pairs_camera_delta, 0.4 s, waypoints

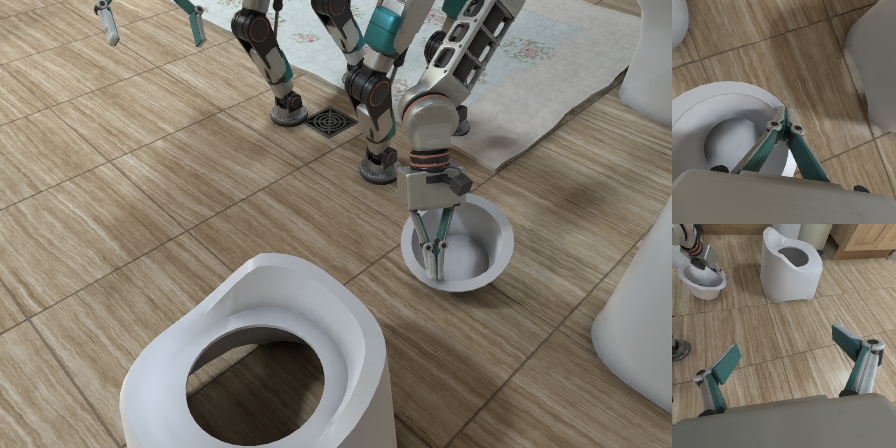R -304 -311 999, 27 96 -8, -77 17 -61, 144. L 168 78 983, 9 95 30, -98 14 -15, 0. Camera 823, 1 -74 -68

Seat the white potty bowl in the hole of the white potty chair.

R: position x=+0 y=+0 z=+0 grip=+1 | L: position x=-1 y=-21 z=-16 rotation rx=-0.1 ry=+0.0 rz=+0.1 grip=+40
